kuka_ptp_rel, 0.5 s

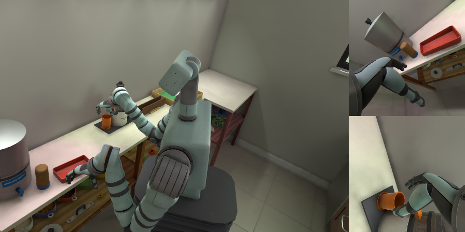R joints 26 17 13 119 40 -123 34, 496 -372 116, -1 -34 -94, 100 -8 2, 64, tips 12 1 104, 18 77 106, 3 78 105. L joints 18 1 -18 143 55 -156 82, 379 141 125, 0 0 -100, -100 0 0, 81, tips 13 10 103, 18 -89 104, 3 -89 105. Torso joints 211. Base. Camera 75 776 883, 3 -86 -50, -97 -14 19

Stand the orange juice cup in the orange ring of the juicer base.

R: PTP_REL {A1 4.73, A2 -5.17, A3 -2.25, A4 4.75, A5 2.22, A6 -13.92, A7 7.14}
R: GRIP(64.5)
L: PTP_REL {A1 0.00, A2 -0.01, A3 -0.07, A4 -0.01, A5 -0.05, A6 -0.01, A7 0.03}
